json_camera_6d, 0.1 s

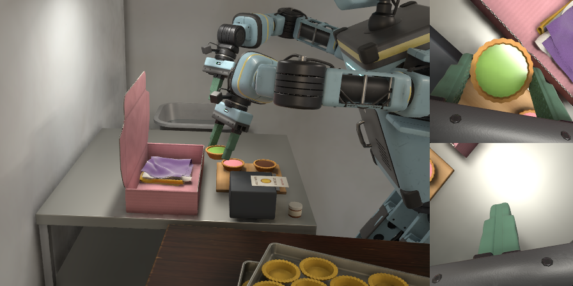R -6 -148 1566, -29 96 0, -80 -24 55, 0. L 11 20 1286, -35 93 14, -51 -31 80, 64. Base. Camera 580, 3 -94 -35
{"right": {"position": [-0.006, -0.148, 1.566], "rotation": [-0.524, -0.156, -0.837, -0.802, -0.240, 0.547], "gripper": 0.000}, "left": {"position": [0.011, 0.020, 1.286], "rotation": [-0.786, -0.209, -0.582, -0.511, -0.310, 0.802], "gripper": 0.064}, "base": [0.000, 0.000, 0.000]}

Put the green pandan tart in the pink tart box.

{"right": {"position": [-0.006, -0.148, 1.566], "rotation": [-0.524, -0.156, -0.837, -0.802, -0.240, 0.547], "gripper": 0.000}, "left": {"position": [-0.009, 0.022, 1.274], "rotation": [-0.778, -0.204, -0.595, -0.526, -0.308, 0.793], "gripper": 0.064}, "base": [0.000, 0.000, 0.000]}
